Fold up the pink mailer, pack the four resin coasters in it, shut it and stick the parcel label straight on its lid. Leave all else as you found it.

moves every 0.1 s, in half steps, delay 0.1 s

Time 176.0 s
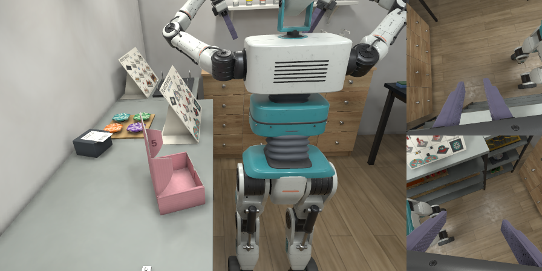C529 R621552595458590509548514587111e690524535 L536552598543590506497509400038e467540552

B499500510
B500500516
B500500521
R498500501 B500500526
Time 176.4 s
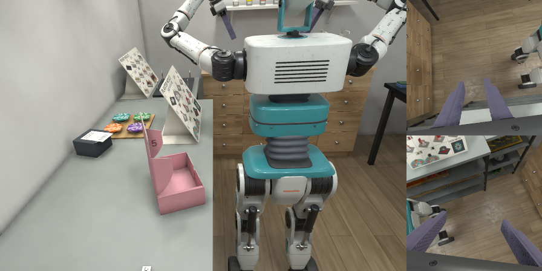C529 R618552596458590508546514588111e689524538 L533552596542590508500509400038e465540549

L499500498 B501500532
L497500499500498500500 B501500537
B500500542
B500500547
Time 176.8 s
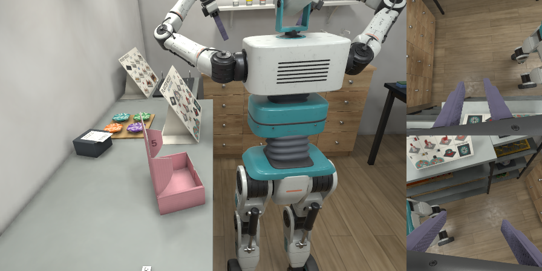C529 R607552600457590504537514592111e683524548 L522552592541590512510509401038e459540538

R499500498 B500500552
B500500556
R498500501500498500500 B500500560
L499500498 B500500564
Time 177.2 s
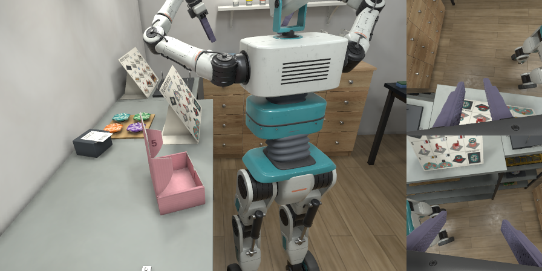C529 R588552603457590497522514597111e671524564 L506552582539590519525509404038e452540519

B500500568
B500500571
B500500574
B500500577
